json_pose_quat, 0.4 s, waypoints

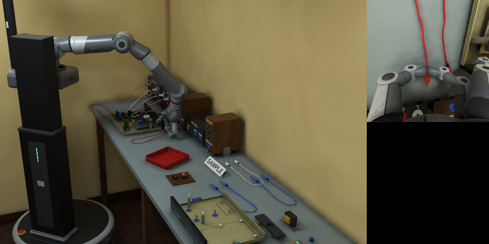R 302 -570 820, 5 24 -97, 70 69 21, 0, tips 0 -13 157, 30 117 164, 0 9 160, -30 118 163. Base. Camera -2004 -1590 1860, 87 35 -36, 37 -93 0
{"arm": {"position": [0.302, -0.570, 0.820], "rotation": [0.022, -0.376, -0.918, -0.123], "gripper": 0.000, "thumb": [0.000, -0.013, 0.157], "index": [0.030, 0.117, 0.164], "middle": [0.000, 0.009, 0.160], "ring": [-0.030, 0.118, 0.163]}, "base": [0.000, 0.000, 0.000]}

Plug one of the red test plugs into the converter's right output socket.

{"arm": {"position": [0.302, -0.570, 0.841], "thumb": [0.000, -0.010, 0.156], "index": [0.030, 0.109, 0.169], "middle": [0.000, 0.004, 0.158], "ring": [-0.030, 0.109, 0.169]}}
